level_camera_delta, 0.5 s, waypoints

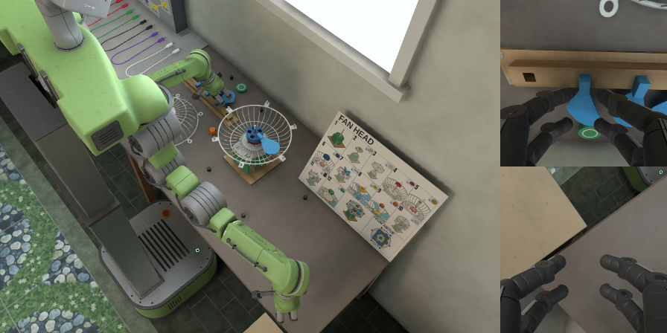R 95 1251 327, 0 100 1, -12 -1 99, 36, tips 19 -26 147, 18 26 146, -18 26 147, -18 -26 147. L -113 1295 1148, 27 94 23, -66 0 75, 25, tips 19 20 146, 18 -20 146, -18 -20 146, -18 20 147. Base. Camera 1350, 0 84 54, 100 0 0

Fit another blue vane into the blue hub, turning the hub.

R500500500500500500501t500500500i500500500m500500500r500501500 L500511500500500500499t499499500i500500500m500500500r500500500 B500500500
